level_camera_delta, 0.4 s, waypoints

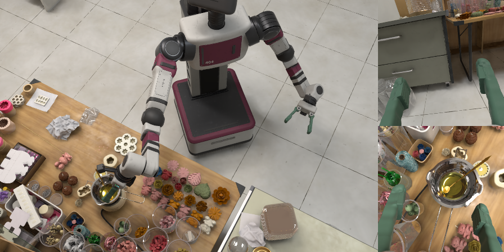R -354 1306 457, -52 85 -8, 26 25 93, 100. L 431 1552 827, -50 7 -86, -87 -9 49, 100. Camera 2018, -5 88 48, 100 5 0

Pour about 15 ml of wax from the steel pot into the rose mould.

R500506500 L499506501
